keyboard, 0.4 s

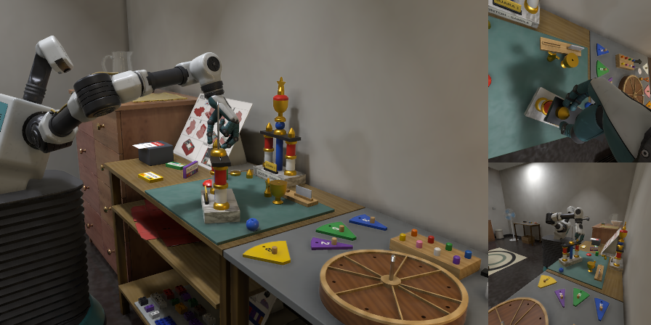R -78 287 1266, -35 93 -14, 94 35 -4, 27, tips 14 26 124, 25 68 125, 6 68 125, -10 41 57, -22 41 52. Base. Camera 1210, 0 27 96, 100 0 0

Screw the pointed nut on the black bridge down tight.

> w2 q43 z4 middle 0 1 0 ring 0 0 3 little 1 -1 5
